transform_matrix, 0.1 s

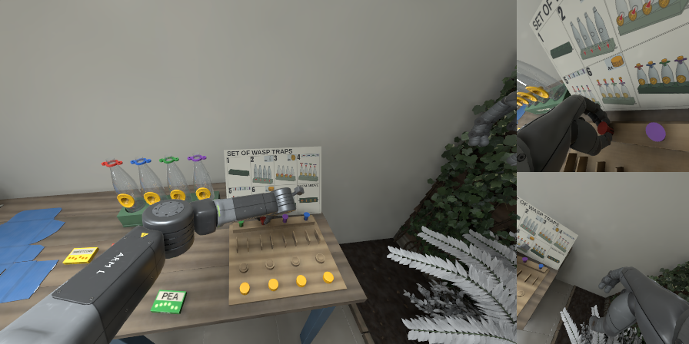R 378 -441 481, 0 0 -100, 100 -8 0, 52, tips 15 13 124, 24 80 125, 7 80 125, -10 40 66, -21 39 59. L 558 -21 56, 0 0 -100, -79 -61 0, 13, tips 15 -33 124, 24 -61 125, 6 -61 125, -10 -40 66, -22 -39 59. Base. Head 0 36. Camera 83 -3 644, 81 0 -59, 0 -100 0
right matrix: 0.085 0.996 -0.001 0.378 0.996 -0.085 0.001 -0.441 0.001 -0.001 -1.000 0.481; gripper: 0.052; thumb: 0.015 0.013 0.124; index: 0.024 0.080 0.125; middle: 0.007 0.080 0.125; ring: -0.010 0.040 0.066; little: -0.021 0.039 0.059
left matrix: 0.611 -0.792 -0.004 0.558 -0.792 -0.611 -0.002 -0.021 -0.001 0.004 -1.000 0.056; gripper: 0.013; thumb: 0.015 -0.033 0.124; index: 0.024 -0.061 0.125; middle: 0.006 -0.061 0.125; ring: -0.010 -0.040 0.066; little: -0.022 -0.039 0.059
base: 0.000 0.000 0.000
head: 0.002 0.627

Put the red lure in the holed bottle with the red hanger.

right matrix: 0.085 0.996 -0.002 0.378 0.996 -0.085 0.001 -0.441 0.001 -0.002 -1.000 0.481
left matrix: 0.611 -0.792 -0.004 0.558 -0.792 -0.611 -0.002 -0.021 -0.001 0.004 -1.000 0.057; gripper: 0.000; thumb: 0.016 -0.041 0.122; index: 0.023 -0.058 0.125; middle: 0.006 -0.058 0.124; ring: -0.010 -0.040 0.064; little: -0.021 -0.039 0.057
head: 0.004 0.629
